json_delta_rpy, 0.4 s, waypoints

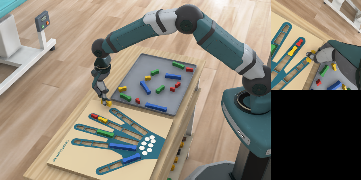R 564 -251 61, -38 46 -80, 51 -61 -60, 0, tips 45 47 119, 20 46 120, 5 41 64. Base. Camera 727 819 1001, -19 -75 -64, -97 25 0

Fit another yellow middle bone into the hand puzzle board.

{"arm": {"position": {"x": 61.5, "y": 71.6, "z": -5.7}, "rotation": {"roll": -0.1, "pitch": -0.1, "yaw": 0.1}, "thumb": {"thumb_x": -1.9, "thumb_y": 2.6, "thumb_z": -0.7}, "index": {"index_x": 0.0, "index_y": -1.2, "index_z": -0.5}, "middle": {"middle_x": 0.0, "middle_y": -0.7, "middle_z": 0.3}}, "base": {"forward": 0.5, "left": 0.0, "turn_left": 0.0}}
